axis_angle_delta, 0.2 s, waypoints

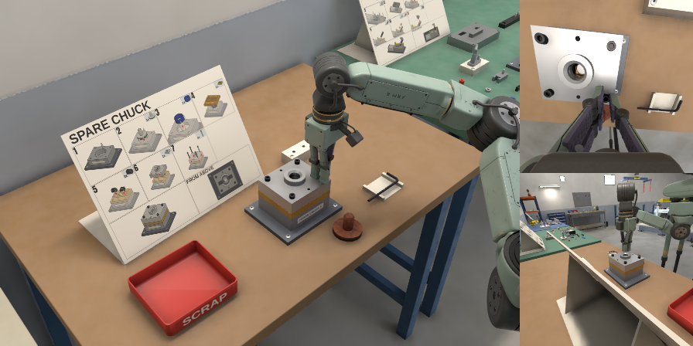R 708 3 117, 0 0 -100, 10 -100 0, 9. Base. Camera 81 730 880, 59 -51 -63, -66 -75 -1

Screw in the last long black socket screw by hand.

position: 0.1 -0.1 -0.1; rotation: 0.00 0.00 -1.00 26.5; gripper: 0.0
base: 0.0 0.0 0.0
